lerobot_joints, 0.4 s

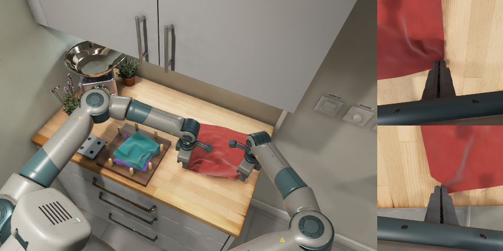R joints 117 48 -122 96 -74 77 -39, 625 -350 50, 0 0 -100, 99 -17 0, 2. L joints 101 1 -103 83 -78 79 -2, 591 -105 14, 0 0 -100, -99 -15 0, 2. Torso joints 651. Base. Camera 17 -306 1092, 57 20 -79, 41 -91 6
{"right_j1.pos": 116.7, "right_j2.pos": 48.3, "right_j3.pos": -122.2, "right_j4.pos": 96.2, "right_j5.pos": -73.8, "right_j6.pos": 77.1, "right_j7.pos": -39.0, "right_grip.pos": 2, "left_j1.pos": 101.2, "left_j2.pos": 1.1, "left_j3.pos": -103.0, "left_j4.pos": 83.0, "left_j5.pos": -77.6, "left_j6.pos": 78.9, "left_j7.pos": -1.8, "left_grip.pos": 1, "t1.pos": 651.3, "forward.pos": 0.0, "left.pos": 0.0, "turn_left.pos": 0.0}

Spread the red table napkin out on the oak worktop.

{"right_j1.pos": 118.8, "right_j2.pos": 51.2, "right_j3.pos": -121.9, "right_j4.pos": 101.5, "right_j5.pos": -74.4, "right_j6.pos": 78.4, "right_j7.pos": -39.2, "right_grip.pos": 3, "left_j1.pos": 103.8, "left_j2.pos": 3.0, "left_j3.pos": -100.9, "left_j4.pos": 86.6, "left_j5.pos": -75.6, "left_j6.pos": 81.0, "left_j7.pos": -3.5, "left_grip.pos": 3, "t1.pos": 651.3, "forward.pos": 0.0, "left.pos": 0.1, "turn_left.pos": 0.0}
